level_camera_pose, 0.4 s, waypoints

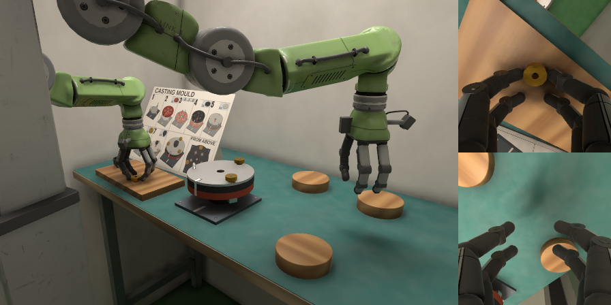R 268 266 629, 0 100 0, 3 0 -100, 49, tips 18 -33 147, 18 33 146, -18 33 147, -18 -32 147. L -290 370 953, 0 100 0, -99 0 17, 28, tips 19 22 147, 18 -22 147, -18 -20 147, -18 21 146. Base. Camera 406, -1 30 95, 100 2 0
R567566407500600500503500400049t500500500i500500500m500500500r500500500 L428593488500600500401500517028t500500500i500500500m500500500r500500500 B500500500

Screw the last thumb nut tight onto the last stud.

R567566407500600500503500400050 L428589488500600500401500516008t500485495i500521492m500520492r500480493
